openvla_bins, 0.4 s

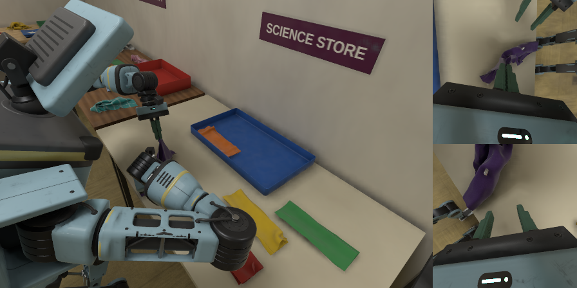R -197 153 858, 1 41 91, 93 -34 14, 50. L -223 -30 931, 18 96 21, -90 25 -35, 2. Base. Camera 714, 2 -79 -62

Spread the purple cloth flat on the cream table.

128 128 128 128 128 128 116 144 122 138 128 128 128 6 128 128 128
